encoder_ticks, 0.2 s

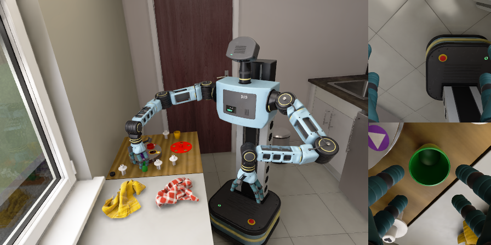R joints 82 48 -89 67 87 -83 -62, 570 -347 774, 0 0 -100, 16 99 0, 50, tips 19 -33 131, 19 34 131, -19 33 131, -19 -33 131. L joints 42 53 -60 119 -119 93 -33, 390 198 718, 0 0 -100, 0 -100 0, 112, tips 19 66 131, 19 -66 131, -19 -66 131, -19 66 131. Torso joints 576. Base. Camera 1186 568 1493, -67 -61 -42, -65 76 -8
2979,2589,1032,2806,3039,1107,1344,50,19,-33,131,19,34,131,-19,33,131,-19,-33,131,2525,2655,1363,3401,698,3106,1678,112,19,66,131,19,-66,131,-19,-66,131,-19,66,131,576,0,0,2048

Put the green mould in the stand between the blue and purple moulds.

2962,2585,1030,2797,3034,1126,1341,25,19,-22,131,19,22,131,-19,22,131,-19,-22,131,2525,2654,1363,3401,698,3106,1678,112,19,66,131,19,-66,131,-19,-66,131,-19,66,131,576,0,0,2048
